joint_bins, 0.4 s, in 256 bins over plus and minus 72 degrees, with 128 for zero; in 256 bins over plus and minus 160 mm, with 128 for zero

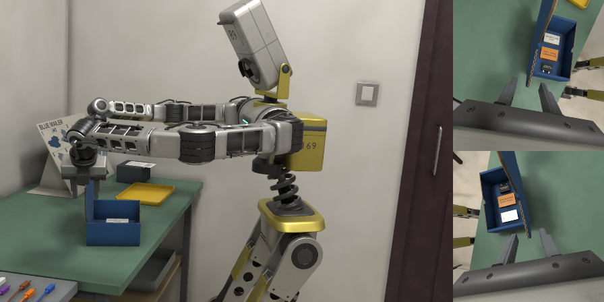R joints 80 36 -74 61 105 -83 -66, 570 -179 970, -1 50 -87, 100 -1 -1, 44. L joints 88 33 -89 61 116 -76 -66, 571 147 971, -1 -50 -87, -100 1 0, 44. Torso joints 414. Base. Camera 457 1539 1376, -18 -96 -19, -98 17 7

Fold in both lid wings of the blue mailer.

129 127 124 127 131 130 127 102 127 127 128 128 128 129 129 103 126 128 128 128
